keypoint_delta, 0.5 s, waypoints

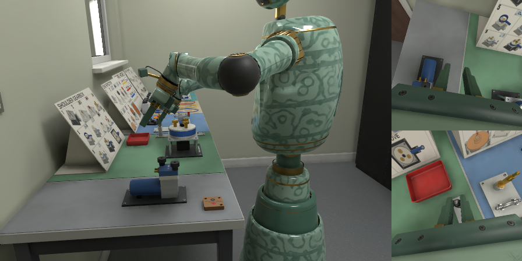R -192 365 1453, -58 81 7, 11 -1 99, 15. L -169 230 921, -57 82 -1, -2 0 100, 28. Base. Camera 1268, -1 28 96, 100 3 0

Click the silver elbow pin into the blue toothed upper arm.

R520430489501500517499500487 L500500500 B500500500
